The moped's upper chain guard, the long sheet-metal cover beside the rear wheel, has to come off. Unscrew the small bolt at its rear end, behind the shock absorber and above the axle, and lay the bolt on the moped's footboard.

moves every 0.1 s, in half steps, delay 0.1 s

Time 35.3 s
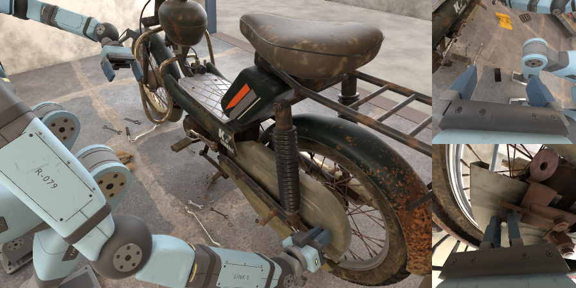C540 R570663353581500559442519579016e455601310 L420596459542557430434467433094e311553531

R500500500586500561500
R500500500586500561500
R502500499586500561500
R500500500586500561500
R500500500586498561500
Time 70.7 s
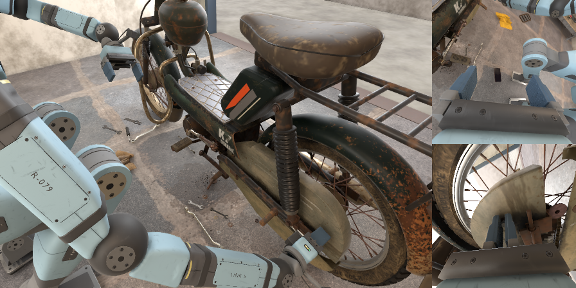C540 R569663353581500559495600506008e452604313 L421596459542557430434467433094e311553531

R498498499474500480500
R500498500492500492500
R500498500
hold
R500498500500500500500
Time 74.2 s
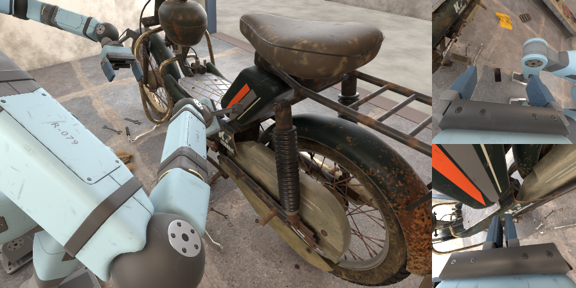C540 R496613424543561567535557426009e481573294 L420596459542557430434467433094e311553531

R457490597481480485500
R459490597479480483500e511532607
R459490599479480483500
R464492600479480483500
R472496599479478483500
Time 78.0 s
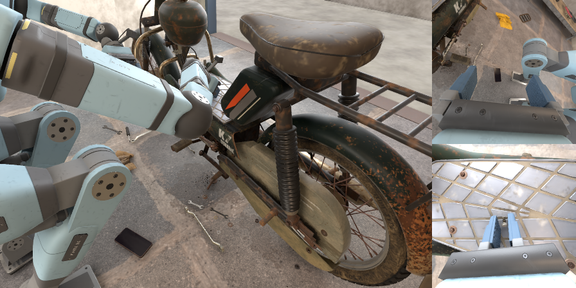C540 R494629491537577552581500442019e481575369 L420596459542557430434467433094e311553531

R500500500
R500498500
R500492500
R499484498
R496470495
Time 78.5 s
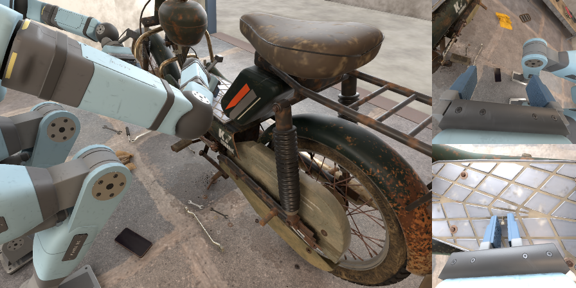C540 R494626491537577552581500442016e482574368 L420596459542557430434467433094e311553531

R493458491500500500529
R488450487
R484448480
R485454477
R486462479
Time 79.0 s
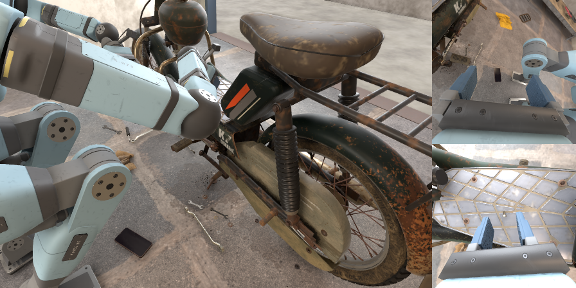C540 R490613486538577552581500442045e486571363 L420596459542557430434467433094e311553531

R487470485
R490476488
R495484491
R497490497
hold
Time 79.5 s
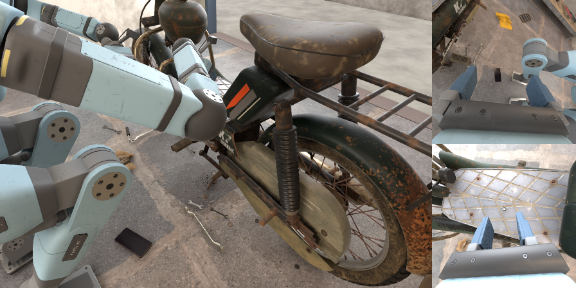C540 R488608483538577552581500442045e488569361 L420596459542557430434467433094e311553531

hold
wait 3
R499500498
hold
hold
hold
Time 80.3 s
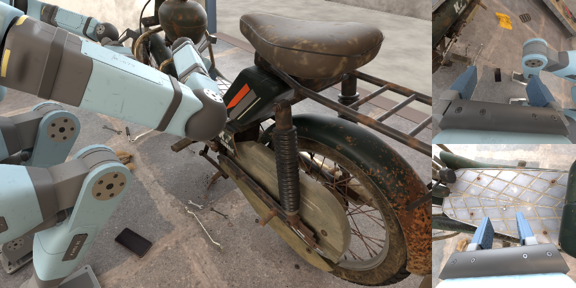C540 R488608483537577552581500442045e488569360 L420596459542557430434467433094e311553531

hold
hold
hold
hold
hold
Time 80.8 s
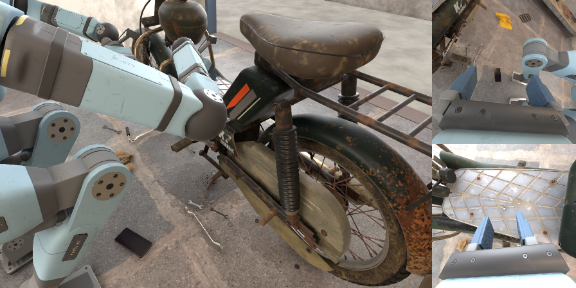C540 R488608483537577552581500442045e488569360 L420596459542557430434467433094e311553531

done
